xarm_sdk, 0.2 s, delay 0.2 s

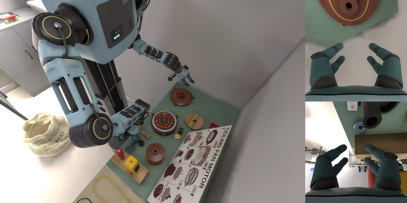R 210 -272 862, -16 -65 -74, 97 -24 0, 41, tips 19 -28 131, 19 29 131, -19 29 131, -19 -29 131. L 383 255 932, 47 40 -78, -65 76 0, 57, tips 18 37 131, 19 -37 131, -19 -37 131, -19 37 131. Base. Camera 475 -452 1583, -28 54 -79, 90 43 -2
right.set_servo_cartesian([209.8, -271.9, 861.8, -179.8, 42.1, 76.1])
right.set_gripper_position(313)
right.move_thumb(18.6, -28.5, 131.2)
right.move_index(18.6, 28.8, 131.3)
right.move_middle(-18.6, 28.8, 131.3)
right.move_ring(-18.6, -28.8, 131.3)
left.set_servo_cartesian([382.8, 255.1, 932.5, 179.9, 38.3, -139.8])
left.set_gripper_position(437)
left.move_thumb(18.3, 36.7, 130.7)
left.move_index(18.6, -37.0, 130.8)
left.move_middle(-18.6, -36.8, 131.0)
left.move_ring(-18.6, 36.8, 130.8)
base.move(0.0, 0.0, 0.0)

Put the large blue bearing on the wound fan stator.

right.set_servo_cartesian([222.5, -274.2, 820.8, -180.1, 41.8, 75.8])
right.set_gripper_position(318)
right.move_thumb(18.6, -28.7, 131.2)
right.move_index(18.6, 29.2, 131.3)
right.move_middle(-18.6, 29.1, 131.3)
right.move_ring(-18.6, -29.2, 131.3)
left.set_servo_cartesian([383.0, 255.0, 932.4, 179.8, 38.3, -139.8])
left.set_gripper_position(436)
left.move_thumb(18.3, 36.8, 130.6)
left.move_index(18.6, -36.9, 130.3)
left.move_middle(-18.6, -36.7, 130.5)
left.move_ring(-18.6, 37.0, 130.8)
base.move(0.0, 0.1, 0.0)
